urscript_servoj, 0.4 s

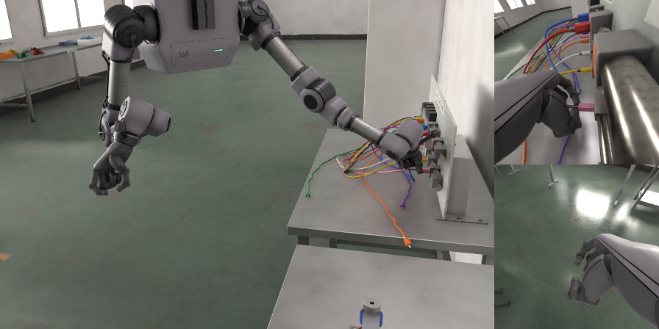R joints -23 5 136 -26 -110 138, 263 -394 217, 52 -9 -85, -64 -69 -32, 12, tips 15 28 108, 23 65 109, 5 43 74, -11 40 66, -27 38 60. L joints 34 20 33 -22 -82 153, 462 613 82, 25 34 -91, 88 -48 6, 0, tips 13 -39 107, 22 -56 110, 5 -45 63, -12 -43 56, -28 -41 51. Torso joints 643. Base. Camera 1391 -732 710, -78 52 -35, 57 82 -4
servoj([-0.3934, 0.0948, 2.3684, -0.4525, -1.9190, 2.4106]) # right
rq_move(224) # right
set_thumb([0.015, 0.028, 0.108]) # right
set_index([0.023, 0.065, 0.109]) # right
set_middle([0.005, 0.043, 0.074]) # right
set_ring([-0.011, 0.040, 0.066]) # right
set_little([-0.027, 0.038, 0.060]) # right
servoj([0.5866, 0.3540, 0.5704, -0.3802, -1.4230, 2.6644]) # left
rq_move(255) # left
set_thumb([0.013, -0.039, 0.107]) # left
set_index([0.022, -0.056, 0.110]) # left
set_middle([0.005, -0.045, 0.063]) # left
set_ring([-0.012, -0.043, 0.056]) # left
set_little([-0.028, -0.041, 0.051]) # left
set_torso([0.643])
set_base([0.000, 0.000, 0.0000])

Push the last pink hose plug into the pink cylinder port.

servoj([-0.3904, 0.0947, 2.3669, -0.4528, -1.9195, 2.4101]) # right
servoj([0.5253, 0.3535, 0.6696, -0.3666, -1.4459, 2.6594]) # left
set_thumb([0.017, -0.048, 0.102]) # left
set_index([0.020, -0.040, 0.102]) # left
set_ring([-0.012, -0.043, 0.055]) # left
set_base([0.001, 0.000, -0.0010])
